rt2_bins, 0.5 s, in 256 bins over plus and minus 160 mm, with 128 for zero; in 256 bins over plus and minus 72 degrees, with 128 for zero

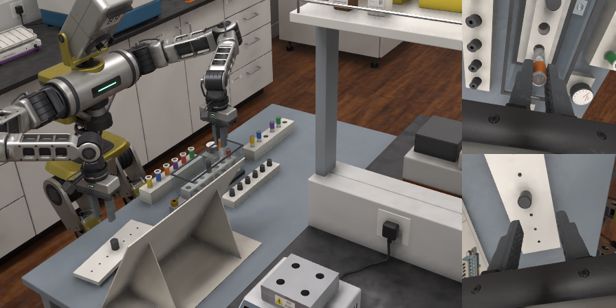R 386 -306 126, 0 0 -100, -99 -15 0, 40. L 425 150 136, 0 0 -100, -100 0 0, 15. Base. Camera 1506 -1112 1071, -55 66 -51, 79 60 -7

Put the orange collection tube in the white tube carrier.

0 128 128 128 128 128 128 163 127 129 105 128 128 128 232 128 128 128
